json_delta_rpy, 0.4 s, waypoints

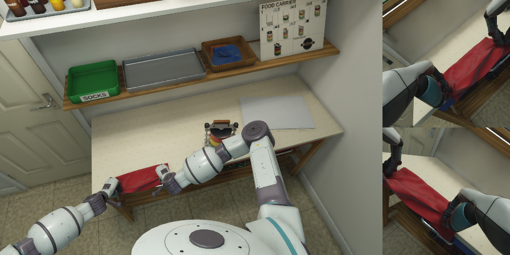R 575 74 830, 8 1 -100, 98 18 8, 0, tips 20 55 152, 31 64 154, 5 64 154. L 573 338 828, 8 -1 -100, -97 22 -8, 0, tips 20 -54 150, 30 -70 154, 6 -63 151. Base. Camera 46 22 2036, 57 -13 -81, -26 -97 -2

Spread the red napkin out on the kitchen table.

{"right": {"position": {"x": -10.9, "y": -5.0, "z": -0.7}, "rotation": {"roll": -0.4, "pitch": -0.2, "yaw": 0.0}, "thumb": {"thumb_x": 4.2, "thumb_y": 23.0, "thumb_z": -10.0}, "index": {"index_x": -2.1, "index_y": -14.6, "index_z": -6.4}, "middle": {"middle_x": 1.2, "middle_y": -8.7, "middle_z": -4.7}}, "left": {"position": {"x": -13.1, "y": 0.4, "z": -0.7}, "rotation": {"roll": -0.2, "pitch": -0.3, "yaw": 0.0}, "thumb": {"thumb_x": 3.8, "thumb_y": -16.2, "thumb_z": -6.6}, "index": {"index_x": -0.9, "index_y": 16.6, "index_z": -6.6}, "middle": {"middle_x": 0.2, "middle_y": 0.3, "middle_z": -0.4}}, "base": {"forward": 0.0, "left": 0.1, "turn_left": 0.0}}
